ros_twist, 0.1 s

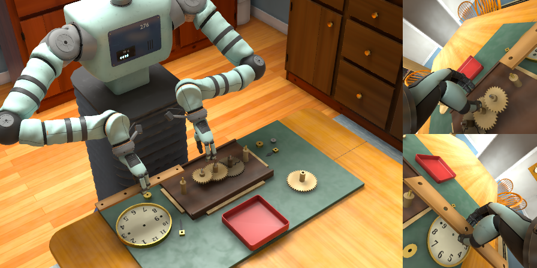R 413 -204 147, 0 0 -100, 100 0 0, 27, tips 13 20 104, 17 59 105, 3 59 105. L 414 29 147, 0 0 -100, -100 0 0, 29, tips 13 -19 104, 20 -60 105, 5 -60 105. Base. Camera 1453 -682 1264, -64 43 -63, 58 81 -3

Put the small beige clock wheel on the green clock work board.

right_twist: {linear: {x: -0.005, y: -0.172, z: -0.032}, angular: {x: 0.00, y: 0.00, z: 0.00}}
right_gripper: {position: 0.012}
right_thumb: {thumb_x: 0.000, thumb_y: 0.000, thumb_z: 0.000}
right_index: {index_x: 0.000, index_y: 0.000, index_z: 0.000}
right_middle: {middle_x: 0.000, middle_y: 0.000, middle_z: 0.000}
left_twist: {linear: {x: 0.000, y: -0.032, z: -0.168}, angular: {x: 0.00, y: 0.00, z: 0.00}}
left_gripper: {position: 0.029}
left_thumb: {thumb_x: 0.000, thumb_y: 0.000, thumb_z: 0.000}
left_index: {index_x: 0.000, index_y: 0.000, index_z: 0.000}
left_middle: {middle_x: 0.000, middle_y: 0.000, middle_z: 0.000}
cmd_vel: {linear: {x: 0.000, y: 0.000}, angular: {z: 0.00}}
